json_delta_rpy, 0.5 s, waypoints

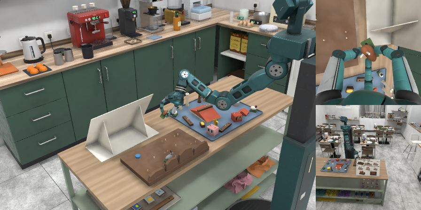R 554 311 182, 39 34 -86, 84 -50 19, 29, tips 0 -21 152, 21 12 152, -19 11 152. Base. Camera -636 1324 1111, 68 -54 -49, -64 -77 -4

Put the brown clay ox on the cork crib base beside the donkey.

{"arm": {"position": {"x": -162.2, "y": 55.4, "z": -33.7}, "rotation": {"roll": -17.2, "pitch": 27.2, "yaw": -21.4}, "grip": 0.09, "thumb": {"thumb_x": 0.0, "thumb_y": 4.7, "thumb_z": -1.9}, "index": {"index_x": -9.1, "index_y": -7.1, "index_z": -4.8}, "middle": {"middle_x": 6.0, "middle_y": -1.0, "middle_z": -2.0}}}
